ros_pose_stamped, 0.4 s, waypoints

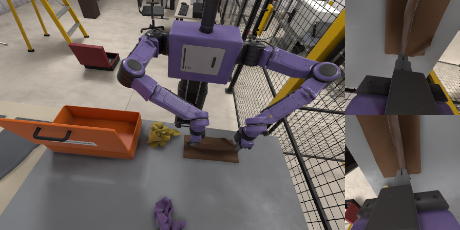R 420 19 914, -1 0 -100, 100 6 -1, 3. L 407 258 914, 0 0 -100, -100 -6 0, 3. Base. Camera 842 -62 1657, -62 -5 -78, -14 99 4
right_pose: {position: {x: 0.4201, y: 0.0188, z: 0.9145}, orientation: {x: -0.685, y: -0.728, z: 0.003, w: 0.003}}
right_gripper: {position: 0.0026}
left_pose: {position: {x: 0.4072, y: 0.2578, z: 0.9141}, orientation: {x: 0.727, y: -0.687, z: -0.002, w: 0.002}}
left_gripper: {position: 0.0027}
base: {forward: 0.0000, left: 0.0000, turn_left: 0.000}

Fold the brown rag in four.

right_pose: {position: {x: 0.4184, y: 0.0185, z: 0.9126}, orientation: {x: -0.685, y: -0.728, z: -0.011, w: -0.006}}
right_gripper: {position: 0.0041}
left_pose: {position: {x: 0.4047, y: 0.2581, z: 0.9119}, orientation: {x: 0.727, y: -0.687, z: 0.012, w: -0.005}}
left_gripper: {position: 0.0043}
